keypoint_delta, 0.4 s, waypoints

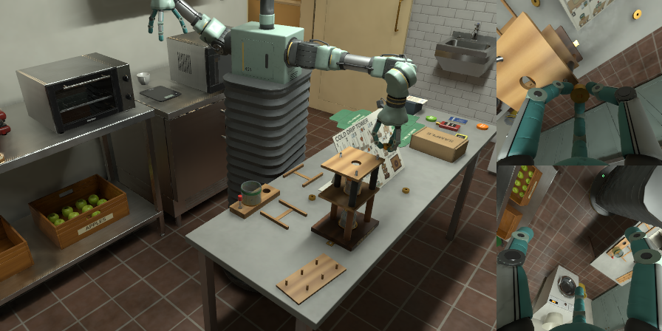R -333 394 1719, 0 100 0, 84 0 -54, 142, tips 0 -82 147, 71 41 147, -71 41 147. L 465 668 1260, -1 100 1, 74 0 68, 22, tips 0 20 145, 15 -10 145, -17 -9 146. Base. Camera 1001, 0 51 86, 100 1 0

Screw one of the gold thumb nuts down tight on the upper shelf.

R500500500500500500500500500 L411488424489501489513501507t500473485i467519475m531520476 B500500500
